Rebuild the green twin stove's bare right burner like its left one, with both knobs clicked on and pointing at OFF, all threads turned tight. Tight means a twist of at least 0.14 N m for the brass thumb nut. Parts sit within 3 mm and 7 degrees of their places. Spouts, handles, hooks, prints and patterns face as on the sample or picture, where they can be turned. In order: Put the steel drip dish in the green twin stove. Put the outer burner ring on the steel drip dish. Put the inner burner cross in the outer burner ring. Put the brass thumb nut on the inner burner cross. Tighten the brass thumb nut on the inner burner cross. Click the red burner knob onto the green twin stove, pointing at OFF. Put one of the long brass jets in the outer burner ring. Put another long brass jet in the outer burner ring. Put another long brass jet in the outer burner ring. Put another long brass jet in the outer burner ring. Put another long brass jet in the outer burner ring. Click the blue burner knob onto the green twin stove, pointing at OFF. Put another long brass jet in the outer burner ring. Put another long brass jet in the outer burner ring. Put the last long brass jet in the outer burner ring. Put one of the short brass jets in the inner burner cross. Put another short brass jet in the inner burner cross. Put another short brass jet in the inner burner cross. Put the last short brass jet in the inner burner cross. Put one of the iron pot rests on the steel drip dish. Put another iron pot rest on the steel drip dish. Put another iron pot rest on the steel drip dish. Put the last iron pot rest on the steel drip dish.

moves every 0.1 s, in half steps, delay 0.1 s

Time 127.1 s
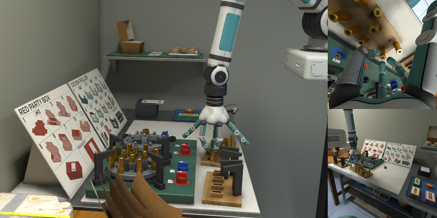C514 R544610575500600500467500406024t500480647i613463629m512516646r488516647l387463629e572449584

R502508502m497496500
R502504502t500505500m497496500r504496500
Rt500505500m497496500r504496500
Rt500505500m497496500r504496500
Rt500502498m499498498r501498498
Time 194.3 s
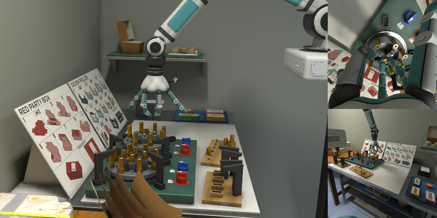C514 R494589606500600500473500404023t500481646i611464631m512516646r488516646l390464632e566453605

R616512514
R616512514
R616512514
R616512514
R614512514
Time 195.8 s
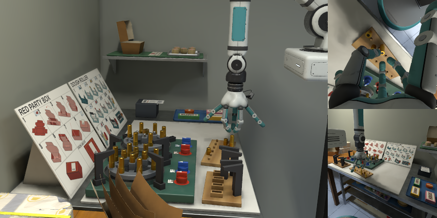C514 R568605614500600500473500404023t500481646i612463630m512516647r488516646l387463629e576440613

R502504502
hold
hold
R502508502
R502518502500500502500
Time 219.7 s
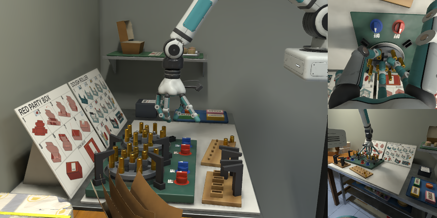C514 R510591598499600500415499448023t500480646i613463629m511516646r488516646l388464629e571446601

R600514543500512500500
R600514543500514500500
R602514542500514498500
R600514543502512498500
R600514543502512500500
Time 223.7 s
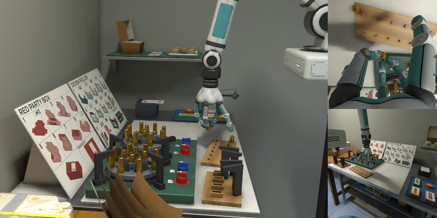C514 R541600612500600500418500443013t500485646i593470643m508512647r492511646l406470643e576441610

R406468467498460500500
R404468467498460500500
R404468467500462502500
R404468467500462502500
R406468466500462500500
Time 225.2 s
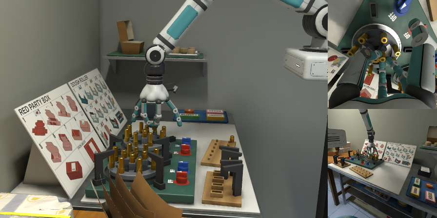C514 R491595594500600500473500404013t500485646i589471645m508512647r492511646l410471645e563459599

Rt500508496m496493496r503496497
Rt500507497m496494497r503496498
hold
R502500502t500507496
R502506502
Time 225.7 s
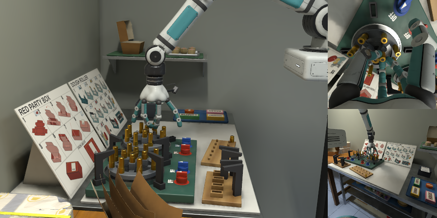C514 R492596594500600500473500404013t500485647i589471645m508512647r492511646l410471645e563460599

R502508502
R502510502
R502510502
R502510502
R502508502
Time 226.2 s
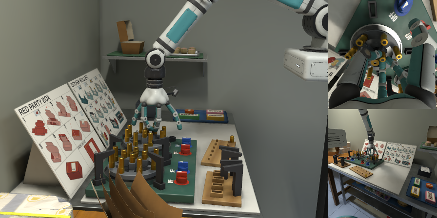C514 R492599594500600500473500404013t500485646i589471645m508512647r492511647l410471645e562461599

R502508502t500505498m497495497r502497498
R502506502t500502499m499498499r501499499
Rt500499500m500501500r500501500
Rm501501500
R502498502t500499500m501501500r499501500
Rm501501500r499501500
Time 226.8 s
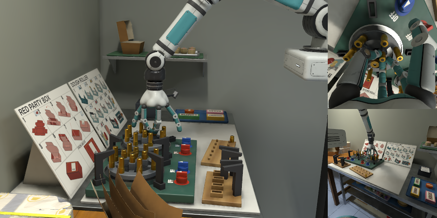C514 R492600594500600500473500404016t500484647i589471645m509514647r491512647l410471645e561463599

Rt500497500i503499499m502503500r497503500l497499499
Rm502502500r497504500
Rt500498500l498499499
Rt500501500r497504501
Rr498504502
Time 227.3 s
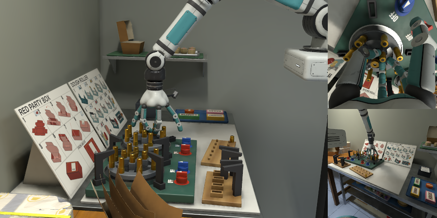C514 R492600595500600500473500404021t500481647i592470644m511516647r490513646l408470644e561463599

hold
hold
Rr498504501
hold
hold
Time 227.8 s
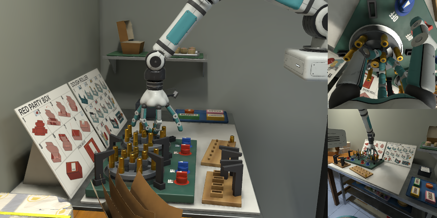C514 R492600595500600500473500404021t500482647i592470644m511516647r489514646l408470644e561463599

hold
Rr499504502
hold
Rr499505502
R502484502
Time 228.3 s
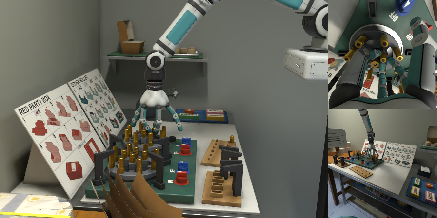C514 R492600595500600500473500404021t500482647i592470644m511516647r489515646l408470644e561463599

R502462502
R517442507500510500500t500498500i505498497m501501500r499501501l495499497
R539432518500524500500i512496493r500498500l488496492
R563454528500542500500i515495490m500500499r501497499l487496492
R583490537500556500500i514496490r501498499l487496491
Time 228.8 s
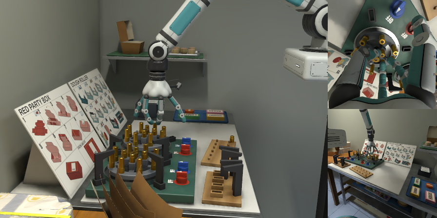C514 R495590596500600500465500406025t500481647i596469641m512517647r487518648l404469642e566453600

R594516542500562500500i510497492l490497492
R594520544500564498500
R594520542500564498500i504499497l496499496
R594520542500564500500i502499498
R596522541500564500500l496499496
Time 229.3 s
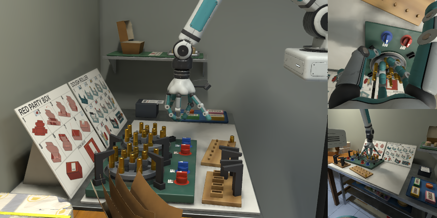C514 R518592606500600500420500440024t500480647i612464630m511516646r488517647l391464632e574443606

R596520541500562500500l498499498
R594520544500562500500
R594520542500564500500
R596522541500564498500i502499498l496499496
R594522542500564498500
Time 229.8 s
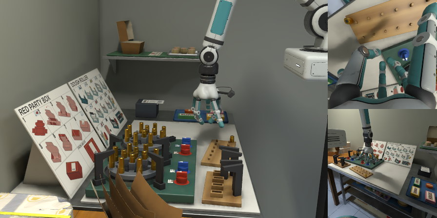C514 R544598617499600500400499495024t500480647i609464633m511516646r488517647l391464633e578439613

R594520542500564500500
R591520540500562500500i504499496
R576528532500550500500
R552538522500534500500
R528536512500518500500
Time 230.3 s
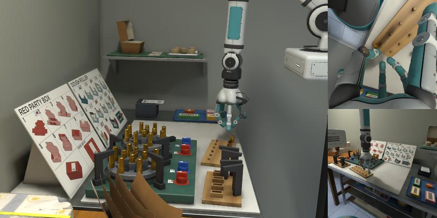C514 R567604628499600500413499549024t500480647i609464633m511516646r488517647l390465632e579441624

R511526504
R504516501
R502512500
hold
hold
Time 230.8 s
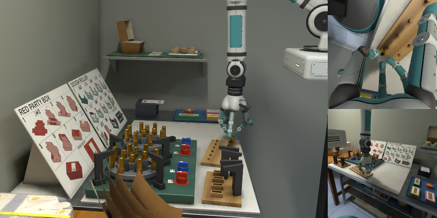C514 R570611629499600500417499556024t500480647i609464633m511516646r488517647l390465632e574447628

hold
hold
R502510502500500498500
R500520502
R500524502
R502520502t500502500m500499500r501498500l497499497
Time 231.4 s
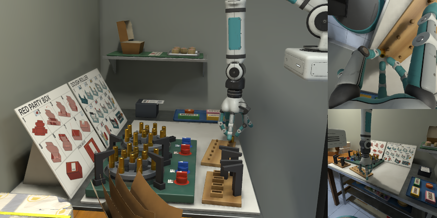C514 R570614629501600500417500556024t500480647i609464633m511516646r488517647l390465632e573449628

R504514501t500505500m498496500r503495500
R500506502t500505500
R500502500t500505500m497496500r504495499
Rt500501500m497496500r504495499
Rt500501499m499499499r501499499
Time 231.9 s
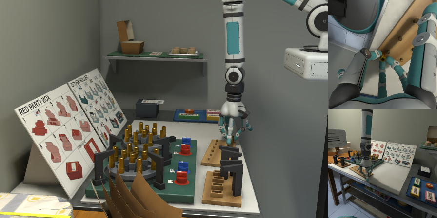C514 R570617629500600500417500556015t500485647i609464633m510513647r491512647l390465632e571453629

Rt500505497i503499497m498497498r502497498
Rt500510495i501500500m496495496r504495496l501500500
Rt500511494i497501503m494493495r505493495l504501503
R502494502i494502505l506502505
R502474502i494502505m495492495l504501503
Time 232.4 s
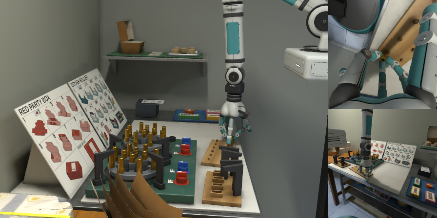C514 R570617629500600500417500556013t500486646i608465634m509513647r492511646l396466637e570453629

R500450500t500509495i494502505l502501502
R485428494l501500501
R468418487500502500500
R440434477500504500500
R412458469500506500500
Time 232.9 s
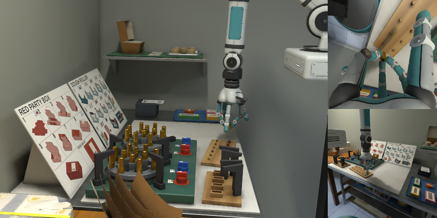C514 R565601627500600500418500557013t500486646i601467639m509512646r492511646l400467640e579440624

R397474466500506500500i498501501
R395478464500506500500
R397478464500506500500l500501500
R399478464498508500500i496501502
R399480464498508500500
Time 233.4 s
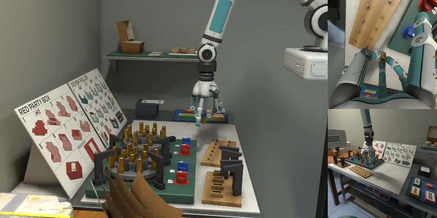C514 R538595618501600501421500561013t500486646i599468640m509512646r492511646l402468641e579438613

R397480464500506502500i495502503r505494496l498499499
R397480464500506502500i495502503
R397478466498506502500
R397478466498506500500
R397478466500506500500
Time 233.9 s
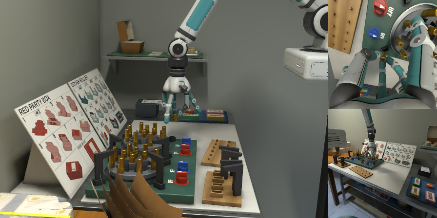C514 R509590608501600500425500566013t500486646i592470644m509512646r492511646l401468641e572445607

R397480466500508502500
R399480465498508502500
R404484467498506502500
R410492470500504502500
R440518479500504502500
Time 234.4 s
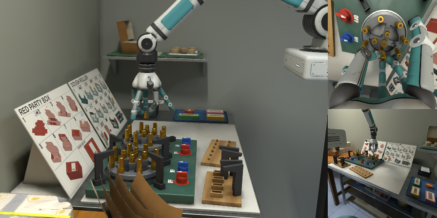C514 R482585598501600500429500571013t500486646i592470644m509512646r492511646l400468640e563458602

R472544490
R494546499
R500532502
R503518504
R502512502
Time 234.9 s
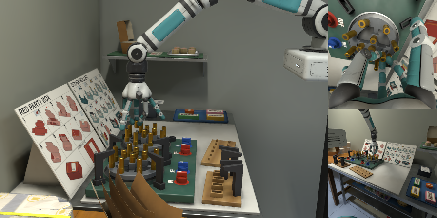C514 R476594596500600500430500572013t500486646i592470644m509512646r492511646l400468640e558470600

R502506502
hold
hold
hold
R502498502
R503504504
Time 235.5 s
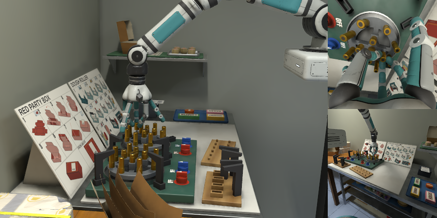C514 R476596596500600500430500572013t500486646i592470644m509512646r492511646l400468640e557471600

R503508504
R503508506
R503508504
R505510503
R504510501m494491494l501500500
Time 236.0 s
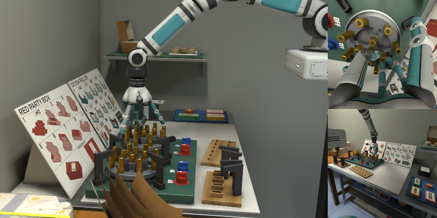C514 R476598596500600500430500572013t500486646i592470644m509512646r492511646l400468640e557473600

R502508502t500505498m496495497r503496498
R502504502t500501500m499499500r501499500l499500500
Rt500499500m500501500r500501500
Rm501501500r500501500l499500500
R502498502t500499499r499501499
Rm501501499
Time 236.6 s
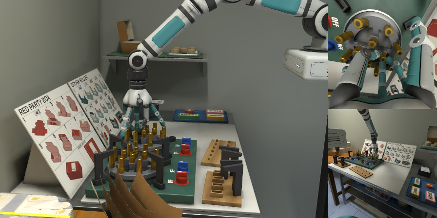C514 R476600596500600500430500572016t500484647i592470644m510514647r491512647l400468640e557474600

Rt500498499m502502499r498502499
Rt500498500m501502500r499502500
Ri504499498m501501500r499502500l498499498
R502488502t500500501i521493485m499499501r500500501l487495489
R502468502t500502499i519493486m499498499r501498499l487496489
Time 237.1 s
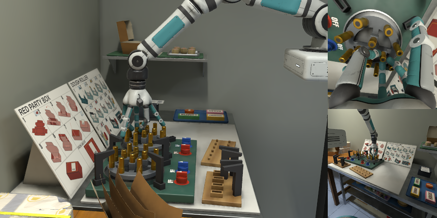C514 R476600596500600500430500572020t500482646i592470644m512515646r490514646l400468640e556474600

R513450494500492500500t500500501i515495488m500500501r500500501l488496490
R541446475500474500500t500500501m499499500l494498494
R564454459500456500500t500500501i503499497r500500501
R581472447500442500500l497499497
R590490443502438500500
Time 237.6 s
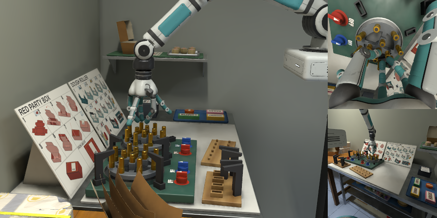C514 R483590591499600500419499558019t500483647i612464630m511514647r490514647l390464632e562461598

R592496441502436502500
R592496441500436502500
R592496441500436500500
R592496441502436500500
R592496441502436500500
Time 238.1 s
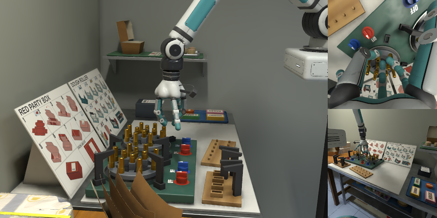C514 R507588575498600501400498502018t500483647i613463629m510514647r490514647l388464630e572447589

R592496441502436500500
R592496441502436500500
R592496441502436500500
R590494441502436500500
R590494441502436500500
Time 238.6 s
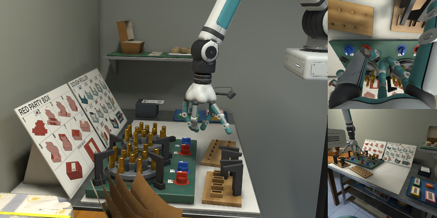C514 R531588559496600502416498445018t500483647i613463629m510514647r490514647l388464630e583438579

R592496441502438500500
R583502448502444500500
R563516462502456500500
R541526475502472498500
R519526491500488498500
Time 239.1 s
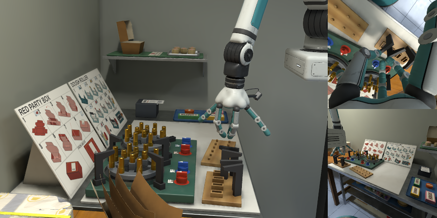C514 R553589544495600502456500410018t500483647i613463629m510514647r490514647l388464630e593435570

R504520499
R500514502
R502508502500500500500
hold
hold
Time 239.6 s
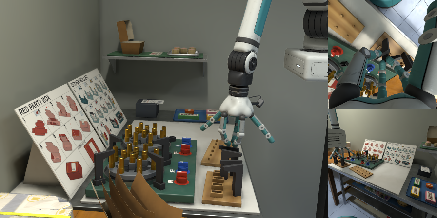C514 R555594543495600502461500408018t500483647i613463629m510514647r490514647l388464630e591438566

hold
R504506501
R506516499
R504520499
R502516500t500503500m499499500r501498500l499500499
R502510502t500506500m497496500r503495500
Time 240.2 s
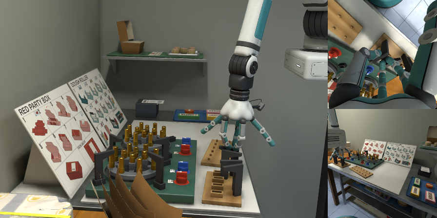C514 R556597542495600502461500408018t500483647i613463629m510514647r490514647l388464630e589440565

R502506502
Rt500506499m497496500r504495499
Rt500502499m499499500r501498499
Rt500510495i498501502m496494496r505493495l499500499
Rt500517489i495502505m492488491r509487490l502500501
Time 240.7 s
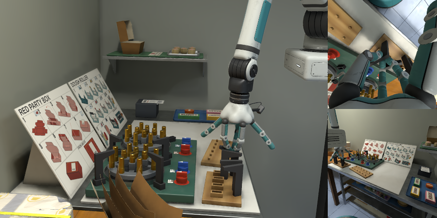C514 R556599542495600502461500408010t500488648i613463629m508511647r493511648l389464631e588442564

Rt500522484i494502505m489484487r512483486l505501504
Rt500521485i494502505r511483487l506502505
R500494502i494502505l504502503
R499472504498502500500i494502505m490485489l503501502
R491450508498504500500i494502504
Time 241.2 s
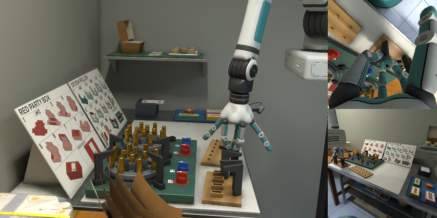C514 R555599542495600502461500408006t500490646i605466636m507510646r494510646l399467639e588442564

R461446524500510500500i494502504
R432454543502518500500i494502504l498499499
R411466553500524500500i493502504
R404476556500526500500
R402482556500526500500
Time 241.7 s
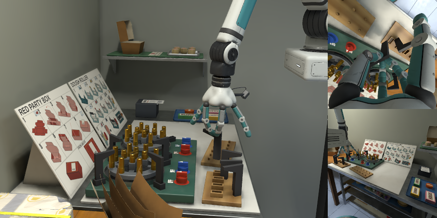C514 R540588551496600502448500415006t500490646i595469642m507510646r494510646l401468641e588436574

R404480556500526500500i496501502r510483488
R404480558500526502500
R404480558502524502500
R408482555502524502500i497501501m491484489l501500500
R415486550500522502500
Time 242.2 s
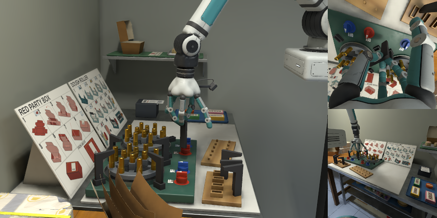C514 R513583566497600504429501429006t500490646i591470644m506510646r494510646l400467640e578441583

R445508535500516502500l501501501
R475528518r509482488l504502502
R495528505500502500500
R500516500l502500501
R502510502l503501501
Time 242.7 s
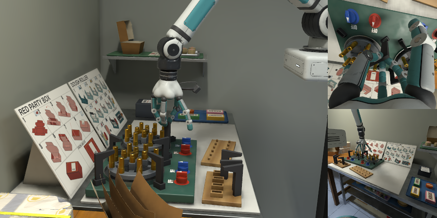C514 R502588572498600504423501437006t500490646i589471645m507510646r494509647l405469643e571449587

R502506502500500502500l504501502
R504502501
Rl504501502
R502498502
hold
hold
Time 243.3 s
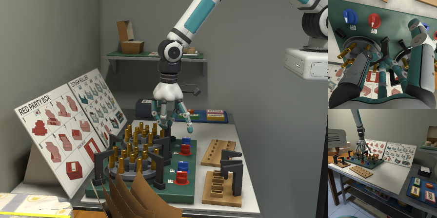C514 R502589572497600504423500437006t500490646i589471645m507510646r494509647l410471645e570450587

R502500502500498500500
R502506500500496500500
R504508499500496502500
R504508501
R504508501500498500500
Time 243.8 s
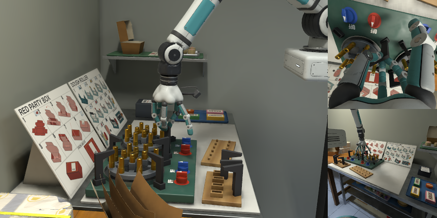C514 R502591572496600504424500435006t500490646i589471645m507510646r494509647l411471645e570451586

R502508502
R500508502
R502508502
R502510502t500517489m493487491r507485490
R502506502t500507497m497495497r503494497
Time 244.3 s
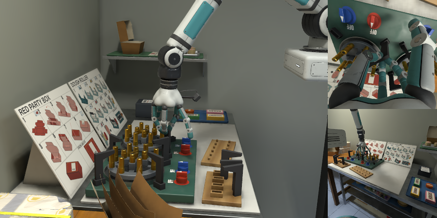C514 R503594572497600504425500434006t500490646i589471645m507510646r494509647l411471645e568453586

R502502502t500499500m500501500r500501500
hold
R504498501t500500499m501501500r499501500
Rt500500499
R502496502t500498499m502502499r498502499
Rt500496499m502503499r498503499
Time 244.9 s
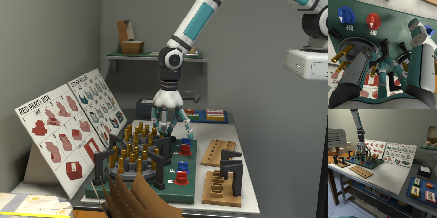C514 R503595572496600504425500434011t500487647i589471645m508512647r492511647l411471645e568454586

hold
Rt500498500i506498497m501501500l494498497
R502484502t500499501i513496493m500500501l487496492
R504462499t500499501i513496492m501500501r499501501l482494488
R520450487500496500500i513496492l485495489
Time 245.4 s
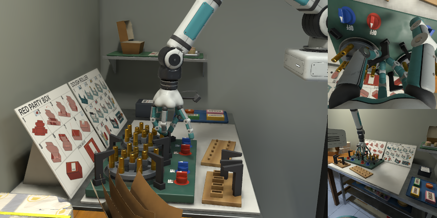C514 R503594572497600504425500434018t500483646i594469643m510514646r491514646l406469643e569453586

R544452469498492498500t500499500i511496492r499500500l489497492
R567468451497488496500i509497493l493498494
R580486441497484494500i507498494
R585500438497482494500
R585504438495482495500l498499499
